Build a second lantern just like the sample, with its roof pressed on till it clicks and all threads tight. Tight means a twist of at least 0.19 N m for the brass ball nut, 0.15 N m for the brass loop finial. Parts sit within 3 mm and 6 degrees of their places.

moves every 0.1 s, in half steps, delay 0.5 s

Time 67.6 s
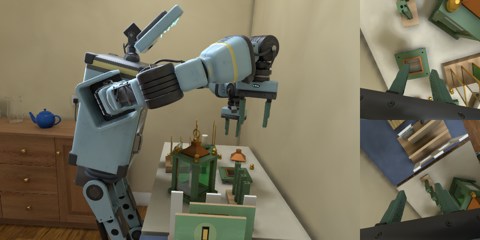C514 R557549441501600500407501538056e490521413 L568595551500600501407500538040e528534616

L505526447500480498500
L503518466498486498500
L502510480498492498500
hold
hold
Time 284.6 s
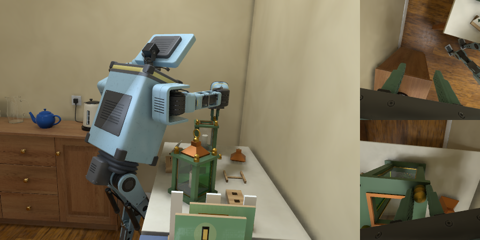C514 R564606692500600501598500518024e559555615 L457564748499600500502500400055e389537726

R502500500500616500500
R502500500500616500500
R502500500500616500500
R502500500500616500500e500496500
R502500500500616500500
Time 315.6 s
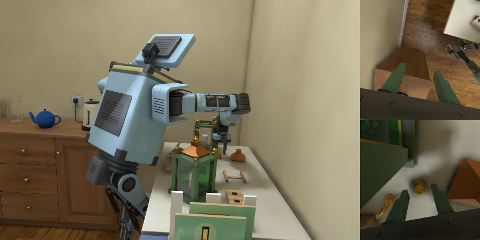C514 R571651645500600500597500523043e579557578 L457564748499600500502500400055e390538726

R500500502500500500460
R500500500500500500460
R500500500500500500460
hold
hold
hold
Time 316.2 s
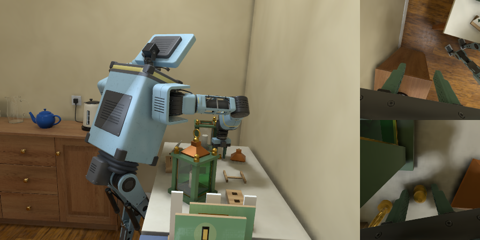C514 R571656645500600500597500523043e578561580 L457564748499600500502500400055e390538726

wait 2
R500488500e500486500
R500472500
R500446502
R500424500
R500406500e504448478
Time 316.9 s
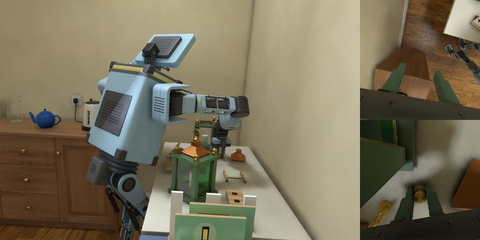C514 R571656645500600500597500523023e578561580 L457564748499600500502500400055e390538726

R500398498e502446476
R500394500e498444480
R500394502e496446480
R498396502500498502500e495450484
R498394502500496500500
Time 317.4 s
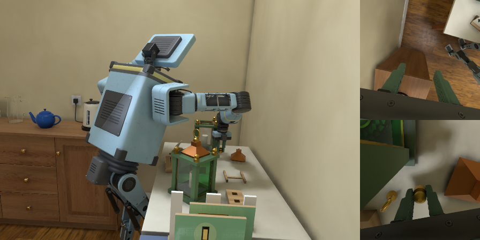C514 R571640645500600501597500523023e579552576 L457564748499600500502500400055e390538726

R495396507498488500500
R488396517500476500500
R477408530500460500500e484462524
R470426541500444500500e482466540
R462452550500430500500
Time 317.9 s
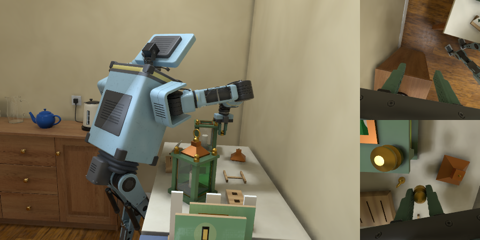C514 R571612645500600501597500524023e578538571 L457564748499600500502500400055e390538726

R461480552500426500500
R459496554500426500500
R459504554500426500500e483508556
R459510552500426500500e481508554
R459510552502426500500e479508554
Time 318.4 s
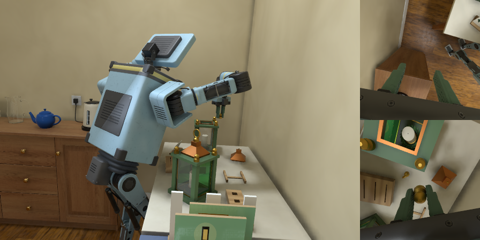C514 R565590652499600501582500557023e575530575 L457564748499600500502500400055e390538726

R459510554502424500500
R459508554502424500500
R461508552500426500500
R461508552500424498500e469514553
R459510554502424500500e465510553
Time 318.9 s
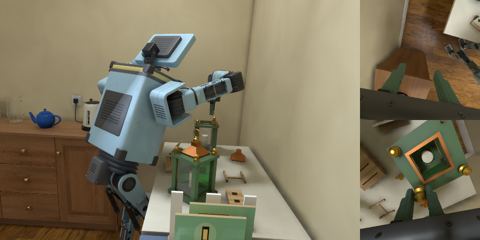C514 R553591668499600500520500598023e569532593 L457564748499600500502500400055e390538726

R459508554502426500500
R462510550500430500500
R466512543500438500500
R475524530502454500500
R486536519502472500500
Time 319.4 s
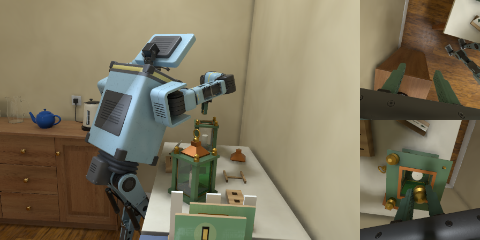C514 R542593682500600500451500587023e561536608 L457564748499600500502500400055e390538726

R495534509500488500500
R498524502500496500500
hold
hold
R500500500
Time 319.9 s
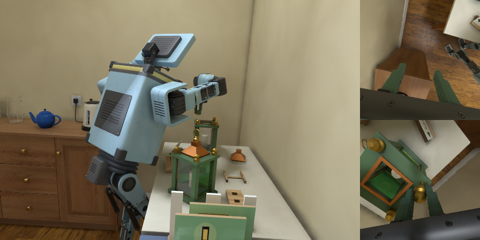C514 R534599692500600500416500554023e554542618 L457564748499600500502500400055e390538726

hold
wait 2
R500500500
R502504500
R502508498e500498502
R502510498e502498498
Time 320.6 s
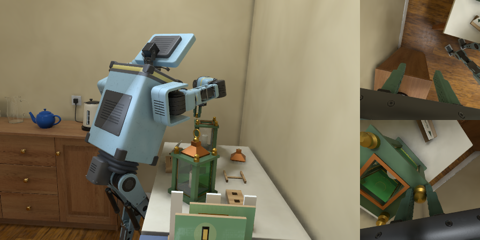C514 R534602693500600500415500553023e554544618 L457564748499600500502500400055e389538726

R500510500
R500512500
R500512500
R500508500
R500506500
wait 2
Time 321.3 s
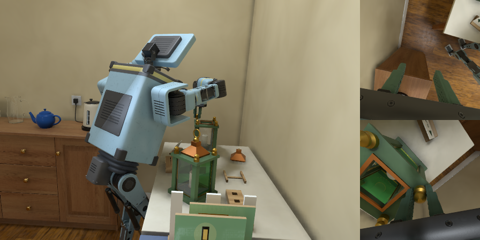C514 R534604693500600500415500553023e554545618 L457564748499600500502500400055e390538726

R502500500500526500507
R502500500500554500500
R502500500500582500500e498490500
R502500500500600500500
R502500500500608500500e496486502
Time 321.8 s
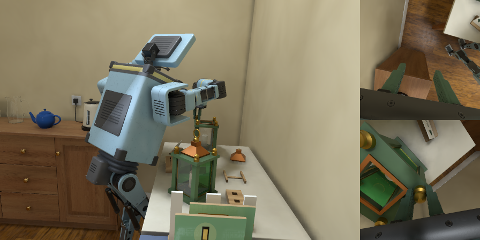C514 R534606693500600500415500553023e554546618 L457564748499600500502500400055e389538726

R502500500500612500500
R502500500500612500500
R502500500500612500500e496488502
R502500500500612500500
R502500500500610498500e494484501
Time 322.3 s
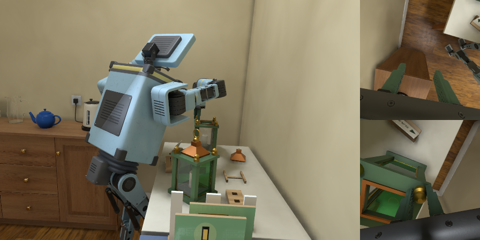C514 R534606693499600500465499594024e554544618 L457564748499600500502500400055e390538726

R502500498498612500500
R502500498498612500500e494484501
R502500498500612500500
R502500498500610500500e494482501
R502498498500610500500
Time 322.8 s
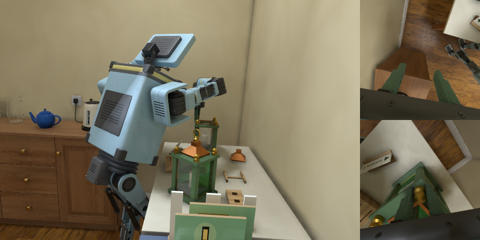C514 R534606693499600501555500584024e553542618 L457564748499600500502500400055e390538726

R502498498498610500500
R502498498498612500500e490484503
R502498498500612500500
R502498498500610498500e490478499
R502498498500610500500
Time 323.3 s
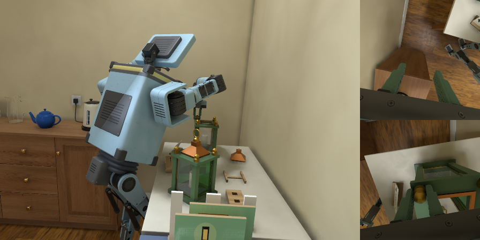C514 R534606693499600501599501486024e551537619 L457564748500600500502500400055e390538726

R500498498500612500500e488478501
R500498498500612500500
R502498498500610500500e484478505
R502498500498608500500
R502498500498600500500e482480506
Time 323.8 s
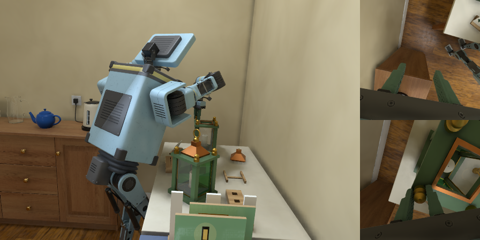C514 R534606693500600501539501408024e549533619 L457564748499600500502500400055e390538726

R502498500500582500510
R502496500500526498509
R502496500500466498500
R498498500500418500500e510512499
R498500500500394500500
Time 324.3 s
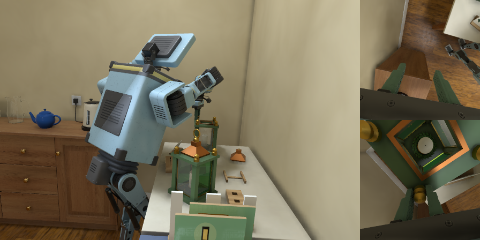C514 R534606693500600500449500414024e546529620 L457564748499600500502500400055e389538726

R498500500500386500500
R500498500500384500500e514518497
R500500500500384500500
R500500500500384500500e512516495
R500502500500384500500
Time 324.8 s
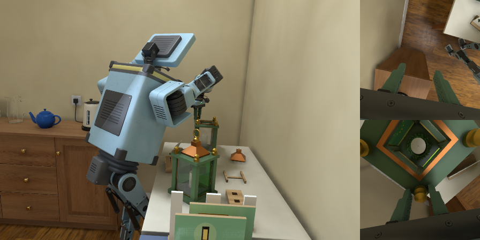C514 R534606693500600500446500416033e546528620 L457564748499600500502500400055e389538726

R500502500500384500500e508516499
R500502500498384500500
R500498500500384500500
R500500500500384500500e506512497
R500500500500384500500
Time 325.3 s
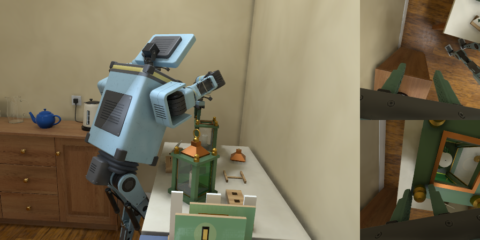C514 R534605693500600501558501418033e550534619 L457564748500600500502500400055e389538726

R498500500500384500500
R500502500500384500500e504512500
R500500500500384500500
R500500500500384500500
R500502500500382500500e504512498
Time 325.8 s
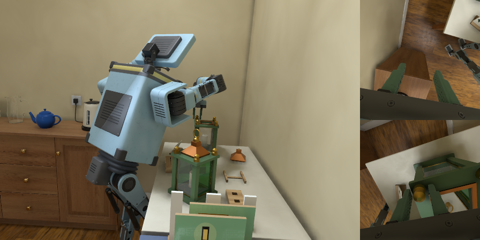C514 R534605693500600500599500512033e552539619 L457564748500600500502500400055e390538726

R500500500502384500500
R500498500502384500500
R500500500500386500500e502508500
R500500500500396498500
R500500500500414498488
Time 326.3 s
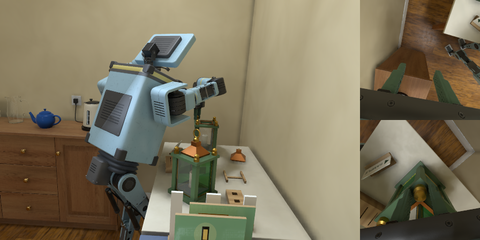C514 R534605693499600500546500589033e553542618 L457564748499600500502500400055e390538726

R500500500500472500500
R500500500500534500500e498494500
R502500500500582500500
R502500500500606500500e498488498
R502500500500616500496
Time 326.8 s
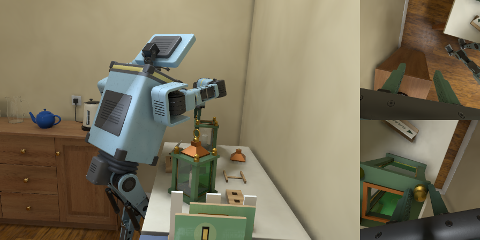C514 R534605693500600500439500579033e554545618 L457564748499600500502500400055e390538726

R502500500500616500500e496484500
R502500500500616500500
R502500500500618500500
R502500500500616500500e496486500
R502500500500616500500
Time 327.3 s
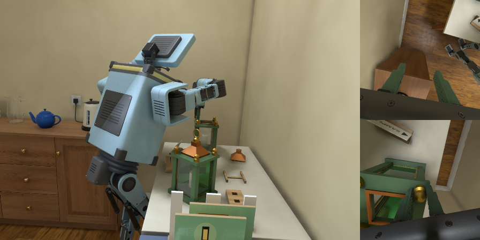C514 R534605693500600500477500597024e554544618 L457564748499600500502500400055e389538726

R502500500500616500500e494482501
R502500500500616500500
R502500500498616500500
R502500500498616500500e492484501
R502500500500616500500
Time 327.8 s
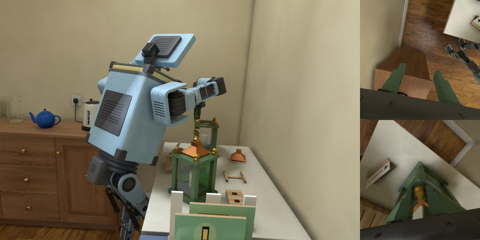C514 R534605693499600501582500558024e553540618 L457564748499600500502500400055e390538726

R502500500500616498500e490480501
R502500500500616498500
R502500500500616500500e490478499
R502500500500616500500
R502500500500618500500e484478505
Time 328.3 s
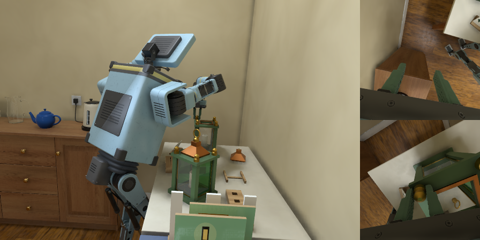C514 R534605693499600500589501455024e551536619 L457564748499600500502500400055e390538726

R502500500500616498500
R502498500500614498500
R502498500500606500500e486480503
R502498500500590500500
R502498500500554500500
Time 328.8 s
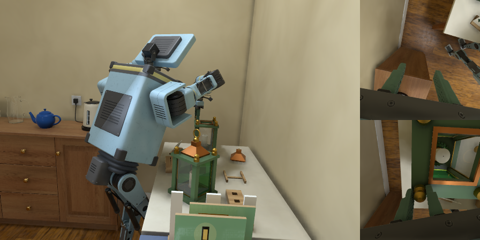C514 R534606693499600501513501401024e549532619 L457564748499600500502500400055e390539727

R502498500500520500500
hold
hold
R502498500500472498510
R502498500500442498509e506508499
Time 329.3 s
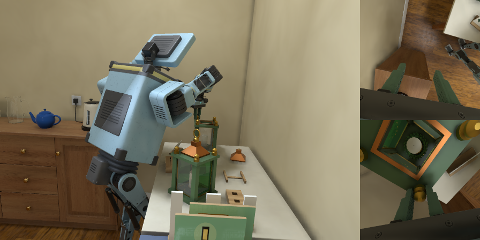C514 R534606693500600500421500439024e545527620 L457564748499600500502500400055e389538726

R500500500500414500500
R498502500500394500500e512514497
R500500500500386500500
R498500498498384500500
R500500500500384500500e514520497
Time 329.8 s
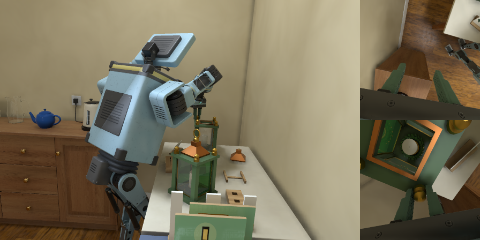C514 R534605693500600501427501431034e545528620 L457564748499600500502500400055e389538726

R500500500500384500500
R500500500500382500500e510516497
R500502500500384500500
R500500500500384500500e506516501
R500500500500384500500
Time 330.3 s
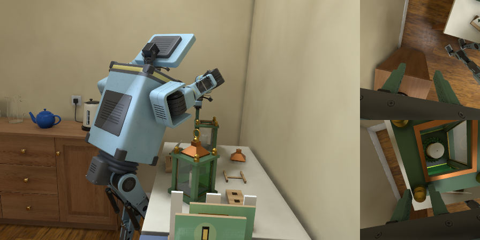C514 R534605693500600500507500400033e549532619 L457564748500600500502500400055e390538726

R500500500500384500500
R500504500500384500500e504514502
R500500500500384498500
R500498500500384498500
R498500500500384500500e504514500
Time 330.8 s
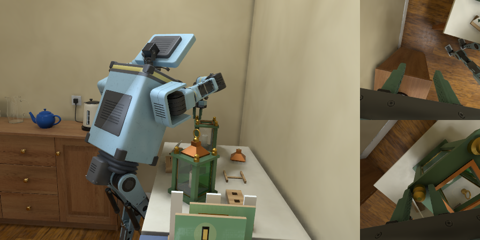C514 R534605693500600501595501469033e552537618 L457564748499600500502500400055e389538726

R500500500500382500500
R500500500500384500500e502508500
R500502500500384500500
R500500500500384500500
R500500500500386500500e502508500
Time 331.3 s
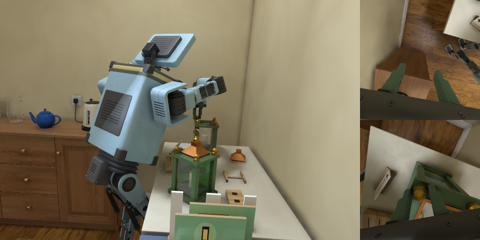C514 R534605693500600500579500561033e553541618 L457564748499600500502500400055e389538726

R500500500500394500500
R500498500500414500488
R500500500500472500500
R502500500500534500500e498492502
R502502500500582500500
